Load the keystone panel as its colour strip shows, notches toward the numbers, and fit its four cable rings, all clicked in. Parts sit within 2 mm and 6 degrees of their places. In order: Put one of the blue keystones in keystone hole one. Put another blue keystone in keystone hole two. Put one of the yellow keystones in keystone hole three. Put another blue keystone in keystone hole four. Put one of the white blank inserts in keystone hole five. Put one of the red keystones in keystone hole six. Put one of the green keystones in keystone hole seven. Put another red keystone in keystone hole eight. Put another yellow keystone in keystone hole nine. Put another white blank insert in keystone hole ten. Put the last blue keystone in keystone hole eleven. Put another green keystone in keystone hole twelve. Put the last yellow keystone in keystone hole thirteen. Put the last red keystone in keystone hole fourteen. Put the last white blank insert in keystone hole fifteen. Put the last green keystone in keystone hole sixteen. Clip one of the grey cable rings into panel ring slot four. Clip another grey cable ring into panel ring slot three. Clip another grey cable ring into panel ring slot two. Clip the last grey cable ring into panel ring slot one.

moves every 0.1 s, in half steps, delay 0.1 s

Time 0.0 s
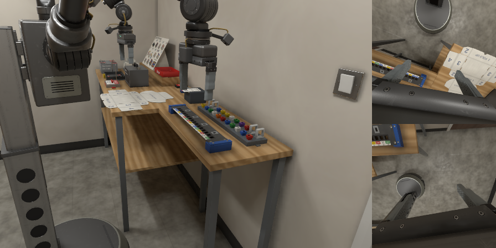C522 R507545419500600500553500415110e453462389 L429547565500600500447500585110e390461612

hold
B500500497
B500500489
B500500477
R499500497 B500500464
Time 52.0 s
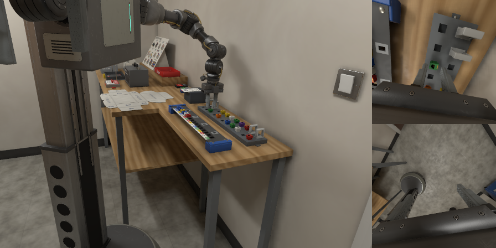C522 R459510326500600500476500403110e400427344 L537607584500600500593500537032e501500617

L500514500
L500526500
L500528500
L500520500
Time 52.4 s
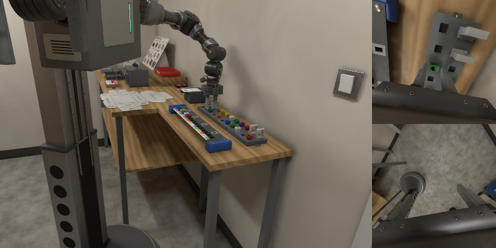C522 R459510326500600500476500403110e400427344 L537611584500600500593500537032e502502616

hold
hold
hold
L500500500500500500480
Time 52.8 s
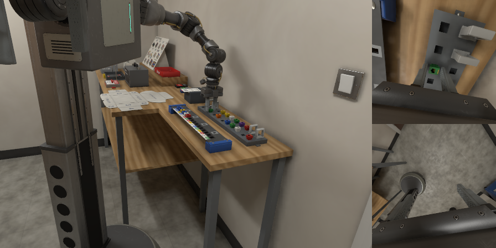C522 R459510326500600500476500403110e400427344 L537612584500600500593500537032e502503615

hold
hold
hold
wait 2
L500474500
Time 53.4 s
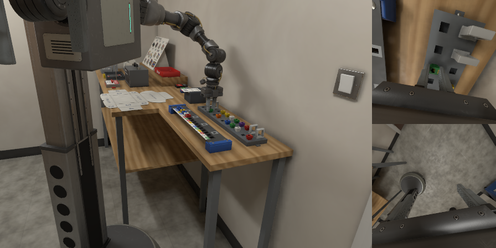C522 R459510326500600500476500403110e400427344 L537612584500600500593500537022e502503615

L498448499
L494440490
L484448479
L468462460
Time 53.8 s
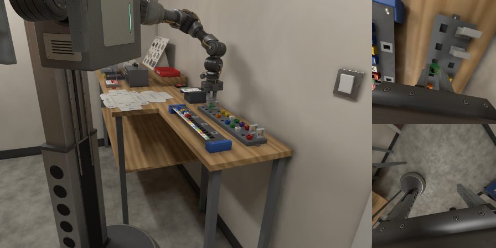C522 R459510326500600500476500403110e400427344 L535601582500600500593500537022e500498618

L454474439
L442488422
L435496414e532506476
L431502410e545510462
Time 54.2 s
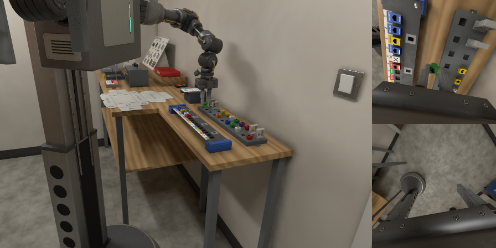C522 R459510326500600500476500403110e400427344 L524598567500600500593500537022e503499615

L431506410
L438514418
L445522431
L462522450
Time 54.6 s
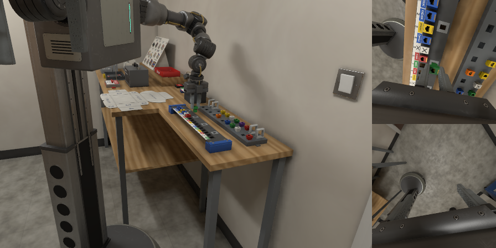C522 R459510326500600500476500403110e400427344 L511601550500600500593500537022e514504605

L476520468
L489518486
L495516497
L499518502
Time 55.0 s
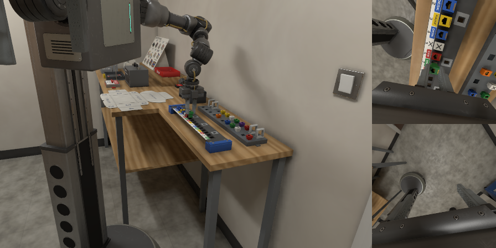C522 R459510326500600500476500403110e400427344 L508604546500600500593500537022e516508600

L500520500
L500514500
hold
hold
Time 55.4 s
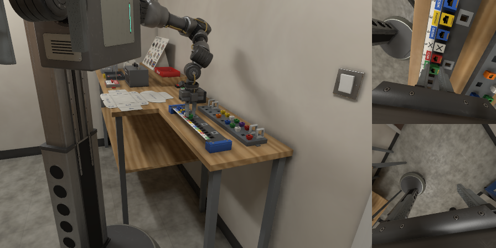C522 R459510326500600500476500403110e400427344 L508607546500600500593500537022e516510600

hold
L500510500
L500522500
L500528500
L500524500
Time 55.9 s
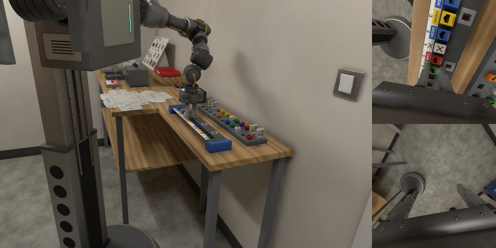C522 R459510326500600500476500403110e400427344 L508610546500600500593500537022e516512600

L500510500
L500500500
L500496500
hold
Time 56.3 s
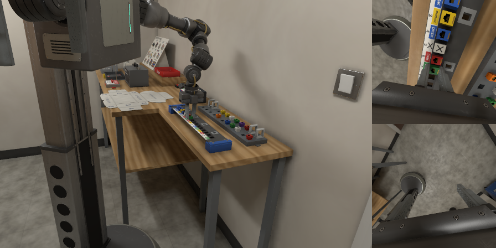C522 R459510326500600500476500403110e400427344 L508610546500600500593500537022e516512600

hold
hold
L500498500500500500510
L500500500
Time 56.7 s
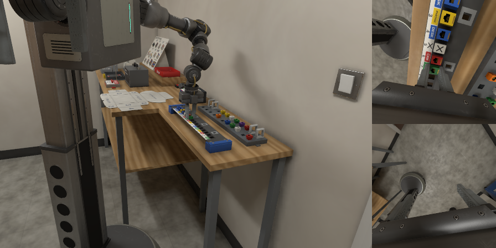C522 R459510326500600500476500403110e400427344 L508610546500600500593500537022e516512600

L500498500
L500492500
L500478500
L502468501
